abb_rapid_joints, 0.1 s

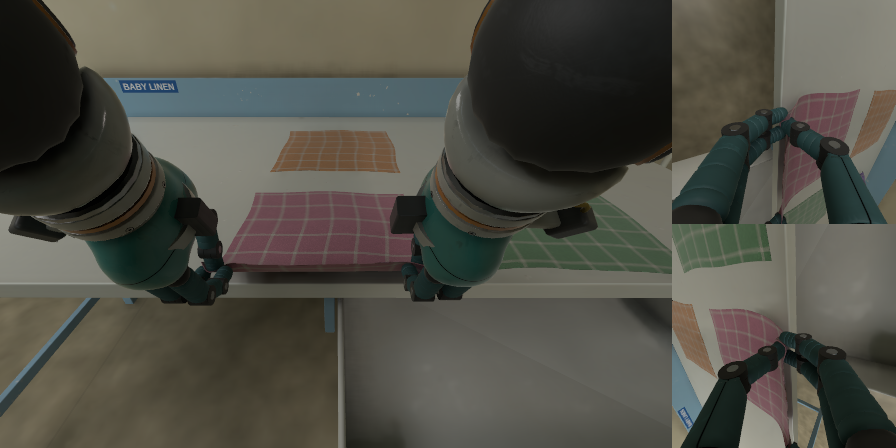R joints 109 35 -122 121 -136 60 130, 431 -87 848, 53 -2 -85, -85 0 -53, 0, tips 0 -4 146, 12 3 148, -12 4 147. L joints 106 44 -123 126 -142 59 127, 428 127 848, 52 0 -85, 85 0 52, 0, tips 0 4 146, 12 -3 148, -12 -4 147. Torso joints 485. Base. Head 0 34. Camera 197 0 1059, 83 0 -56, 0 -100 0
T_ROB_R: MoveAbsJ [108.8,35.3,-122.2,121.3,-135.9,60.4,129.8], vmax, fine, tool0;
T_ROB_R: g_MoveTo 0.0;
T_ROB_R: Set_thumb [0.0,-4.4,145.9];
T_ROB_R: Set_index [11.5,3.2,147.7];
T_ROB_R: Set_middle [-11.5,4.1,147.2];
T_ROB_L: MoveAbsJ [106.3,43.9,-123.5,125.6,-142.1,59.0,127.4], vmax, fine, tool0;
T_ROB_L: g_MoveTo 0.0;
T_ROB_L: Set_thumb [0.0,3.9,146.3];
T_ROB_L: Set_index [11.5,-3.5,147.6];
T_ROB_L: Set_middle [-11.5,-4.5,146.7];
Set_torso [484.6];
Set_base [0.0,0.0,0.0];
Set_head [0.1,34.3];

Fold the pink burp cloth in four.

T_ROB_R: MoveAbsJ [109.2,35.6,-122.0,121.5,-135.1,60.1,129.3], vmax, fine, tool0;
T_ROB_R: Set_thumb [0.0,7.5,140.3];
T_ROB_R: Set_index [11.5,-7.7,142.7];
T_ROB_R: Set_middle [-11.5,-5.4,142.8];
T_ROB_L: MoveAbsJ [106.9,44.2,-123.4,125.8,-140.5,58.1,126.5], vmax, fine, tool0;
T_ROB_L: Set_thumb [0.0,-9.3,139.8];
T_ROB_L: Set_index [11.5,7.3,142.6];
T_ROB_L: Set_middle [-11.5,3.8,142.7];
Set_head [0.1,34.2];
